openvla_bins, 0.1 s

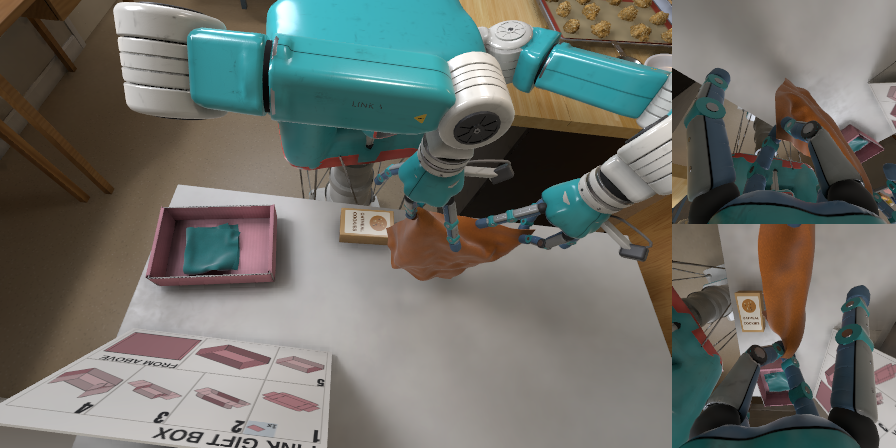R 122 -22 509, -5 46 89, -74 58 -34, 0, tips 0 -5 124, 83 0 119, 0 3 127, -75 0 122. L 314 18 534, -23 44 87, -12 87 -47, 0, tips 0 5 124, 75 0 122, 0 -7 124, -83 0 119. Base. Camera 1488, 5 -46 -88

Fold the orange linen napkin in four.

127 128 129 128 128 128 1 128 128 128 128 128 128 128 128 128 128 128 128 128 126 126 126 133 126 0 128 128 128 128 128 128 128 128 128 128 128 128 128 128 128
